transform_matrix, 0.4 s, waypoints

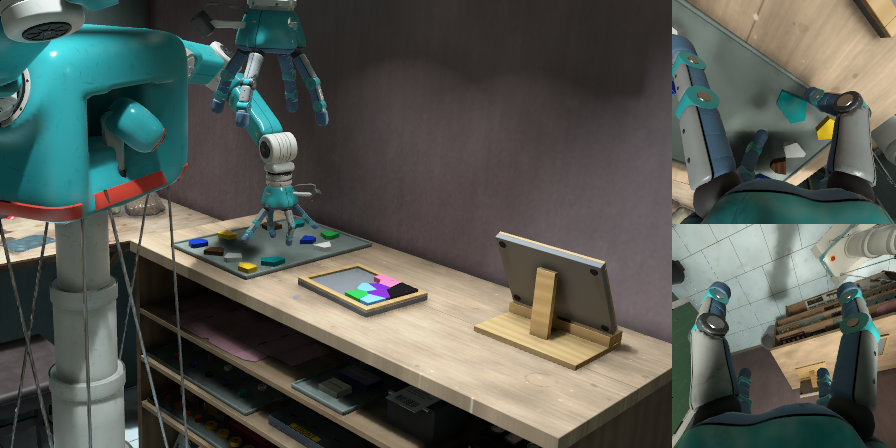R 522 -294 504, 0 0 -100, 0 100 0, 126, tips 0 -73 123, 72 0 123, 0 72 123, -72 0 123. L 193 487 72, 5 2 -100, 81 -59 3, 61, tips 0 37 124, 95 0 110, 0 -37 124, -95 0 110. Base. Camera 984 -1274 676, -33 90 -28, 93 36 5
right matrix: -1.000 0.001 -0.003 0.522 0.001 1.000 0.000 -0.294 0.003 0.000 -1.000 0.504; gripper: 0.126; thumb: 0.000 -0.073 0.123; index: 0.072 0.000 0.123; middle: 0.000 0.072 0.123; ring: -0.072 0.000 0.123
left matrix: 0.590 0.805 0.055 0.193 0.806 -0.592 0.021 0.487 0.049 0.032 -0.998 0.072; gripper: 0.061; thumb: 0.000 0.037 0.124; index: 0.095 0.000 0.110; middle: 0.000 -0.037 0.124; ring: -0.095 0.000 0.110
base: 0.000 0.000 0.000

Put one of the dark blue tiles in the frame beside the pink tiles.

right matrix: -1.000 0.001 -0.001 0.522 0.001 1.000 0.000 -0.294 0.001 0.000 -1.000 0.504
left matrix: 0.019 1.000 0.024 0.084 1.000 -0.019 0.013 0.500 0.013 0.024 -1.000 0.067; index: 0.097 0.000 0.108; ring: -0.096 0.000 0.109
